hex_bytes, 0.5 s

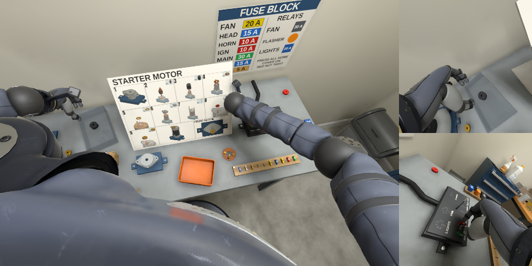R 245 660 379, 14 99 3, 99 -14 4, 2, tips 14 35 124, 16 60 126, 7 44 68, -10 42 60, -21 40 55. L -440 549 369, 0 100 0, 32 0 -95, 44, tips 15 -17 124, 23 -77 125, 6 -76 125, -10 -40 66, -21 -39 60. Base. Head 23 63. Camera 709, 0 89 45, 100 0 0

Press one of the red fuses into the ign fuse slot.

80680F7F3800800800FB980681A8018008008008007FB8208027FA8327FA80181980080080080080080089F800800800800800800800800800800800800800800800800800800800800
